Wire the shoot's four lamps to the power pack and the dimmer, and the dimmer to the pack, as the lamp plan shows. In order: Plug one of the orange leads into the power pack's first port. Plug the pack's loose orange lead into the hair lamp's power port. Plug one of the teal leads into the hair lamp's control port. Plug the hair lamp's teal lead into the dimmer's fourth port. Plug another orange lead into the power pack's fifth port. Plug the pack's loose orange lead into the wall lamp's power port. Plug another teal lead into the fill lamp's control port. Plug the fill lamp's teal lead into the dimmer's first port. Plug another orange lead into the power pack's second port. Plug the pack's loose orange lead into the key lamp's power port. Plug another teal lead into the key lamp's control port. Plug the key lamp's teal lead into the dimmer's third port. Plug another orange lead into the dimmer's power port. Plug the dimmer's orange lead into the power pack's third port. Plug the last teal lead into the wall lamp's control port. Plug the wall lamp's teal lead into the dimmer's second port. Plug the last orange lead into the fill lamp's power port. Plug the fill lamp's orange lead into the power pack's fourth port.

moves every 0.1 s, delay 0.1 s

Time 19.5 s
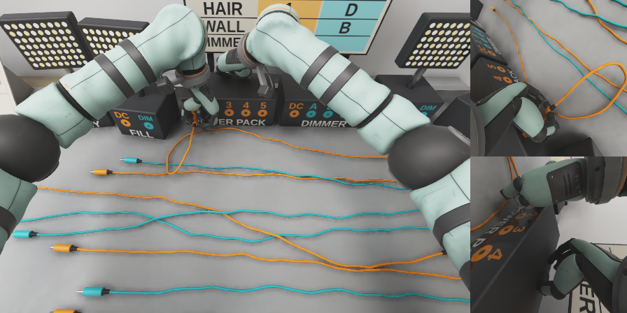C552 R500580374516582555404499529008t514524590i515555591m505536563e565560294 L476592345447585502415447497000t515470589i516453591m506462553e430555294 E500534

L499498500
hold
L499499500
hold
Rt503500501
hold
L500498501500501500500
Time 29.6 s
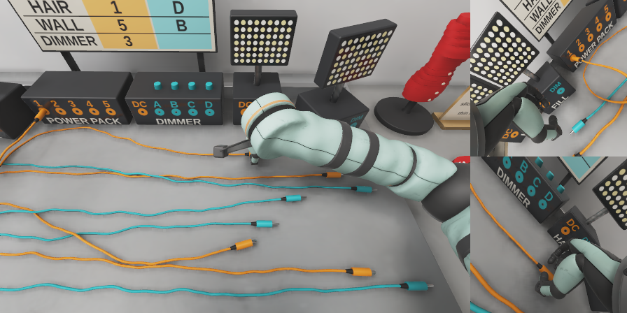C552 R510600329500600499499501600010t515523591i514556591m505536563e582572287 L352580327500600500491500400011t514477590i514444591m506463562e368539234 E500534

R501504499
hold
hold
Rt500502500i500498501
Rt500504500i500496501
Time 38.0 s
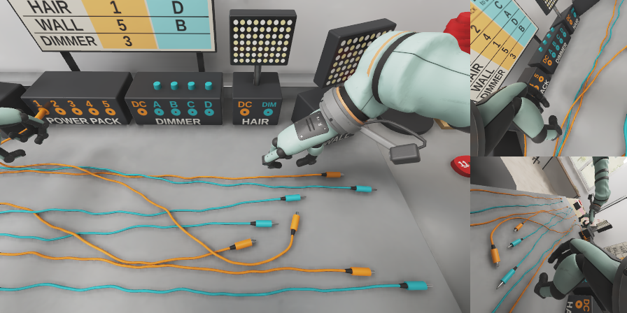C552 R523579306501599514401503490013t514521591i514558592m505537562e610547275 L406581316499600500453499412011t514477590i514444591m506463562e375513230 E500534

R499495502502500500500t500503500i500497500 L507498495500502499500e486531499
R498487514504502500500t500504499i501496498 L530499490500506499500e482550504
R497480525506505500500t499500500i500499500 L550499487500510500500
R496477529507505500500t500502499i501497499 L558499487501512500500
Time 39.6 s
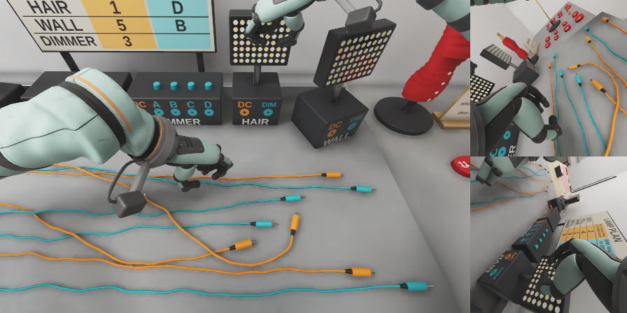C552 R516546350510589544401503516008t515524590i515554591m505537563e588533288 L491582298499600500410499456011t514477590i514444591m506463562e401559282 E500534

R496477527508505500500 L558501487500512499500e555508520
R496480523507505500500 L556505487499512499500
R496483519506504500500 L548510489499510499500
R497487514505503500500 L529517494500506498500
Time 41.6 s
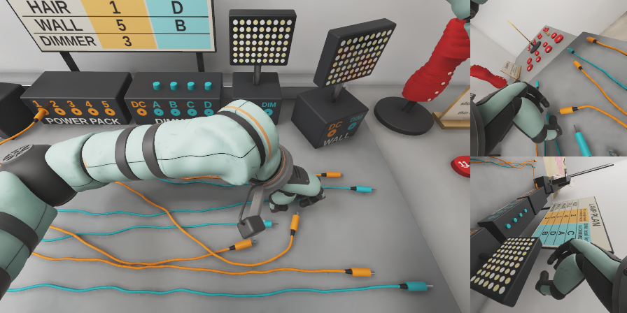C552 R513533368515582555404500526008t515524590i515554591m505537563e575527292 L525590291500600500402500480011t514477590i514444591m506463562e432567292 E500534

L500501495500507500500
L500501493500512500500
L500502491500515500500
L500503490500517500500
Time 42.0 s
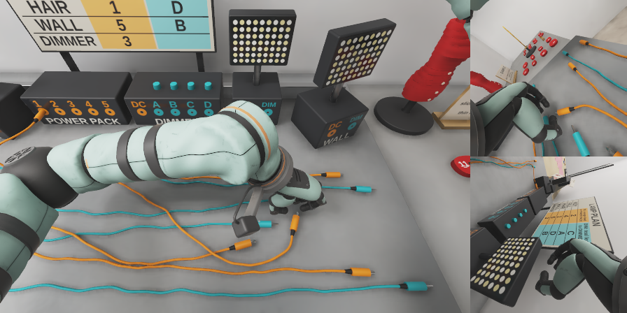C552 R513533368515582555404500526008t515524590i515554591m505537563e574527292 L525591290500600500400500490011t514477590i514444591m506463562e432568291 E500534

L501503490500517500500e504510497
L501503490500517500500e506510497
L500504490500517500500
L500505491500515500500
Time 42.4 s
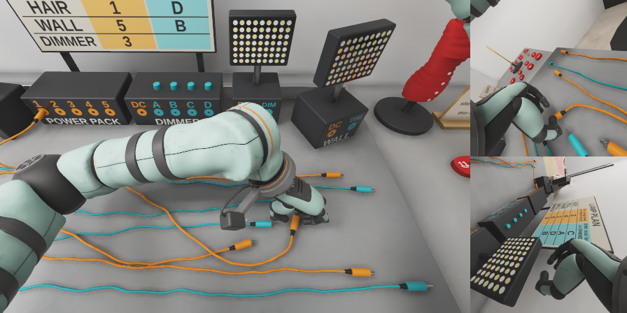C552 R513533368515582555404500526008t515524590i515554591m505537563e575527292 L525593286500600500401500517011t514477590i514444591m506463562e434571290 E500534

L500507493500512500500
L500513495500507500500
L500517497500503500500
L501513502
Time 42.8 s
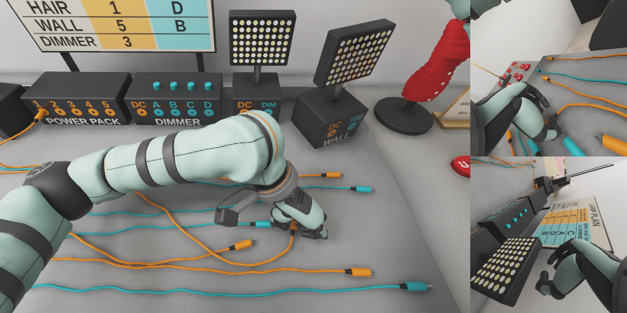C552 R513533368515582555404500526008t515524590i515554591m505537563e574527292 L525597283500600500406500534011t514477590i514444591m506463562e435575289 E500534

L502506507
L503503508
L503502506
L501501503
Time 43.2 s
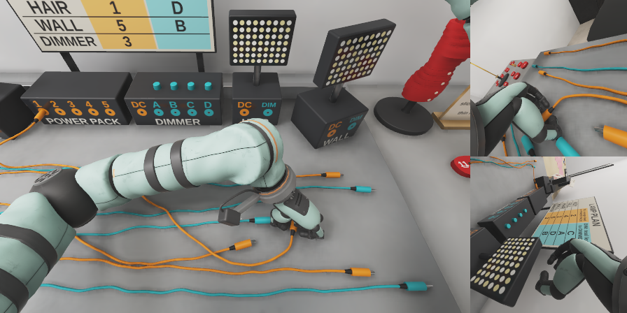C552 R513533368515582555404500526008t515524590i515554591m505537563e574527292 L526602285500600500406500535011t514477590i514444591m506463562e436577288 E500534

hold
hold
Lt500498500i500502501
Lt500495500i500504501
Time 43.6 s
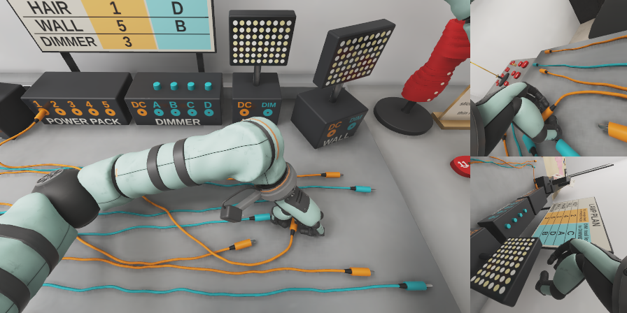C552 R513533368515582555404500526008t515524590i515554591m505537563e574527292 L527602286500600500406500535011t514477590i515445591m506463562e436577288 E500534

hold
Li500504501
Li500504501
Li500504501
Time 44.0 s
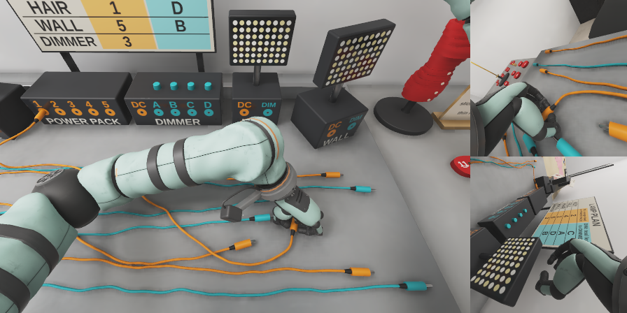C552 R513534368515582555404500526008t515524590i515554591m505537563e574527292 L527602286500600500406500535004t514473590i515449591m506463562e436577288 E500534

Lt501499499i501503499
Lt502490494i502509494m500500498
Lt503482489i504515489m500500497
Lt503481489i504516489
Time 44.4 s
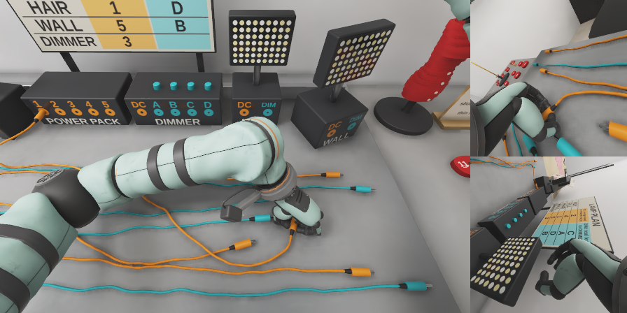C552 R513534368515582555404500526008t515524590i515554591m505537563e574527292 L527602287500600500406500535002t515472589i516452590m506463562e436577288 E500534

Lt503481489i504517489m500500497
hold
Lm500500497
Li504518489
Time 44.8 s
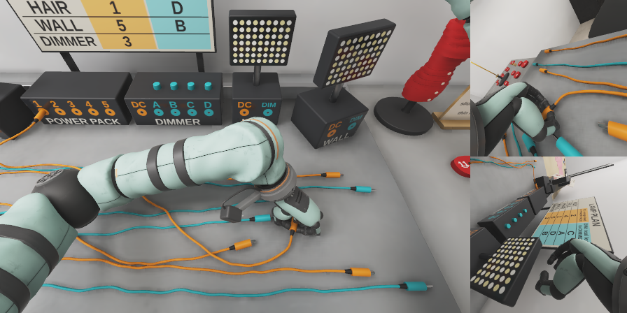C552 R513533368515582555404500526008t515524590i515554591m505537563e574527292 L527602286500600500406500535000t515470589i516452590m506463558e436577288 E500534

hold
L500498499m500500498
R500500499 L500493499
R500501499501500500500 L500486499
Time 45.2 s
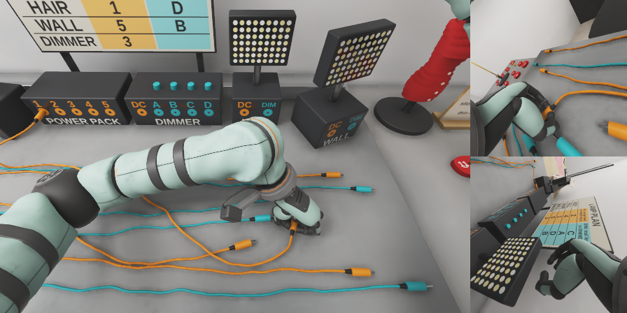C552 R513534368515582555404500526008t515524590i515554591m505537563e575527292 L527602286500600500406500535000t515470589i516452591m506463555e436577288 E500534

R500502498 L499475501i504518487m500499498
R499502498 L497467504500499500500
R499503498 L492465518500496500500
R499504498 L487468533500493500500e492480506
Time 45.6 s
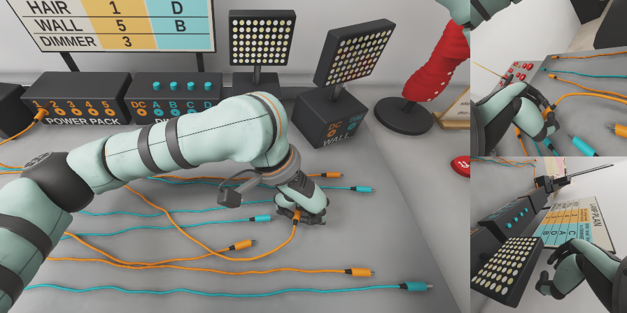C552 R513535368515582556404500526008t515524590i515554591m505537563e575528292 L526591289500600500406500533000t515470589i516452591m506462553e436570291 E500534

R499504499 L484479543500491500500e491488503
R500505499500501499500 L482489548501489500500e490493501
R500505498 L481494550501488500500e492495500
R499505498500500500500 L480495551501488500500
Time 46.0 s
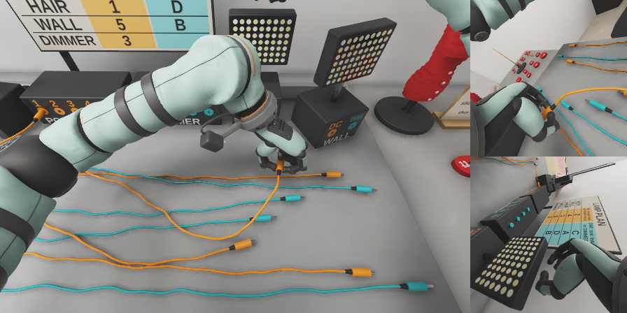C552 R513538368516582555404501527008t515524590i515554591m505537563e576529291 L519583308500600500402500519000t515470589i516452591m506462553e432563292 E500534

R500504498 L480495550501489500500
R500503498 L482497548501489500500
R500503499 L485500541501491500500
R500502499 L487505531502493500500
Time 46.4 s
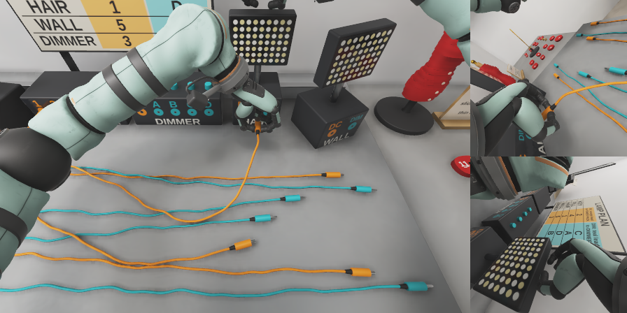C552 R513540368516582555404500527008t515524590i515554591m505537563e577530292 L511582330500600500400500503000t515470589i516452591m506462553e431560293 E500534

R500501498 L490513522502495501500
R500501498 L492519515501497501500
R500502498 L495519510
R500503499 L497515507
